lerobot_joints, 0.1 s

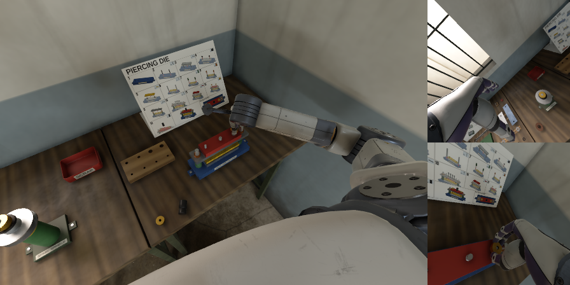R joints 33 53 -46 122 23 -94 80, 503 -285 990, 3 1 -100, 85 -52 2, 19, tips 15 29 124, 24 62 126, 6 64 125, -10 43 56, -22 42 51. L joints -1 87 58 103 92 -110 11, 358 514 1380, 0 0 -100, -100 0 0, 96, tips 15 12 123, 21 -106 124, 4 -106 125, -13 -107 122, -28 -104 102. Torso joints 810. Base. Head -24 53. Camera 118 -30 1513, 55 -24 -80, -41 -91 0
{"right_j1.pos": 32.7, "right_j2.pos": 53.4, "right_j3.pos": -46.2, "right_j4.pos": 122.2, "right_j5.pos": 22.6, "right_j6.pos": -93.7, "right_j7.pos": 80.5, "right_grip.pos": 20, "right_thumb_x.pos": 14.9, "right_thumb_y.pos": 28.5, "right_thumb_z.pos": 123.9, "right_index_x.pos": 23.9, "right_index_y.pos": 61.5, "right_index_z.pos": 125.6, "right_middle_x.pos": 6.4, "right_middle_y.pos": 63.7, "right_middle_z.pos": 125.1, "right_ring_x.pos": -10.1, "right_ring_y.pos": 43.4, "right_ring_z.pos": 55.8, "right_little_x.pos": -21.8, "right_little_y.pos": 41.7, "right_little_z.pos": 50.8, "left_j1.pos": -0.6, "left_j2.pos": 86.6, "left_j3.pos": 57.6, "left_j4.pos": 102.9, "left_j5.pos": 91.8, "left_j6.pos": -110.0, "left_j7.pos": 10.6, "left_grip.pos": 100, "left_thumb_x.pos": 15.0, "left_thumb_y.pos": 12.0, "left_thumb_z.pos": 123.1, "left_index_x.pos": 21.1, "left_index_y.pos": -105.7, "left_index_z.pos": 124.2, "left_middle_x.pos": 4.0, "left_middle_y.pos": -106.2, "left_middle_z.pos": 125.3, "left_ring_x.pos": -12.5, "left_ring_y.pos": -106.9, "left_ring_z.pos": 121.5, "left_little_x.pos": -28.1, "left_little_y.pos": -104.4, "left_little_z.pos": 102.2, "t1.pos": 810.3, "forward.pos": 0.0, "left.pos": 0.0, "turn_left.pos": 0.0, "pan.pos": -24.1, "tilt.pos": 53.3}

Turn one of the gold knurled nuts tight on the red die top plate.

{"right_j1.pos": 32.0, "right_j2.pos": 56.5, "right_j3.pos": -45.8, "right_j4.pos": 123.1, "right_j5.pos": 25.1, "right_j6.pos": -87.5, "right_j7.pos": 75.4, "right_grip.pos": 5, "right_thumb_x.pos": 15.4, "right_thumb_y.pos": 30.5, "right_thumb_z.pos": 123.5, "right_index_x.pos": 23.4, "right_index_y.pos": 60.5, "right_index_z.pos": 125.1, "right_middle_x.pos": 6.4, "right_middle_y.pos": 62.7, "right_middle_z.pos": 124.6, "right_ring_x.pos": -10.2, "right_ring_y.pos": 43.7, "right_ring_z.pos": 55.6, "right_little_x.pos": -21.3, "right_little_y.pos": 41.3, "right_little_z.pos": 51.7, "left_j1.pos": -0.6, "left_j2.pos": 86.5, "left_j3.pos": 57.7, "left_j4.pos": 103.0, "left_j5.pos": 91.8, "left_j6.pos": -110.2, "left_j7.pos": 10.7, "left_grip.pos": 100, "left_thumb_x.pos": 15.0, "left_thumb_y.pos": 12.0, "left_thumb_z.pos": 123.1, "left_index_x.pos": 21.1, "left_index_y.pos": -105.7, "left_index_z.pos": 124.2, "left_middle_x.pos": 4.0, "left_middle_y.pos": -106.2, "left_middle_z.pos": 125.3, "left_ring_x.pos": -12.6, "left_ring_y.pos": -106.9, "left_ring_z.pos": 121.5, "left_little_x.pos": -28.2, "left_little_y.pos": -104.4, "left_little_z.pos": 102.2, "t1.pos": 810.4, "forward.pos": 0.0, "left.pos": 0.0, "turn_left.pos": 0.0, "pan.pos": -24.0, "tilt.pos": 53.3}
